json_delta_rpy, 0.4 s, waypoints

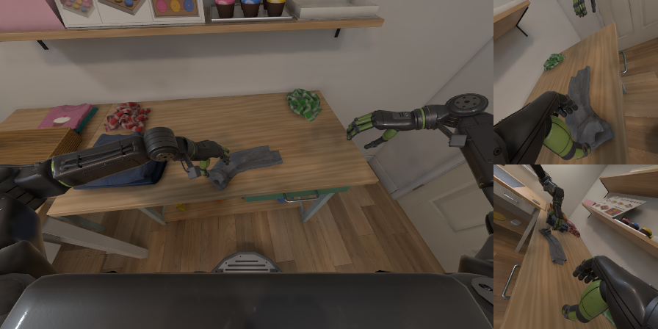R 483 -383 1014, 11 33 -94, 30 89 34, 58, tips 15 10 125, 21 83 126, 4 83 126, -12 83 122, -28 86 109. L 423 105 942, 3 -3 -100, -66 75 -4, 67, tips 15 -6 124, 21 -88 126, 4 -88 125, -13 -88 122, -27 -91 109. Base. Head 0 54. Camera 95 -1 1420, 58 0 -81, 0 -100 0

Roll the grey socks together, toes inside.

{"right": {"position": {"x": 0.2, "y": 0.0, "z": -0.1}, "rotation": {"roll": -0.1, "pitch": -0.1, "yaw": 0.0}, "thumb": {"thumb_x": 0.0, "thumb_y": 0.1, "thumb_z": 0.0}, "index": {"index_x": 0.0, "index_y": -0.1, "index_z": 0.0}, "middle": {"middle_x": 0.5, "middle_y": 0.3, "middle_z": 0.2}, "ring": {"ring_x": -0.3, "ring_y": 0.3, "ring_z": 0.1}, "little": {"little_x": 0.1, "little_y": 0.1, "little_z": 0.0}}, "left": {"position": {"x": -2.8, "y": 5.1, "z": 22.4}, "rotation": {"roll": -5.8, "pitch": -5.0, "yaw": 0.3}, "thumb": {"thumb_x": 0.1, "thumb_y": 0.3, "thumb_z": 0.0}, "index": {"index_x": 0.0, "index_y": -0.3, "index_z": 0.0}, "middle": {"middle_x": 0.1, "middle_y": 0.5, "middle_z": 0.0}, "ring": {"ring_x": 0.0, "ring_y": -0.2, "ring_z": 0.0}, "little": {"little_x": 0.1, "little_y": -0.1, "little_z": 0.5}}, "head": {"pan": 0.1, "tilt": 0.0}}
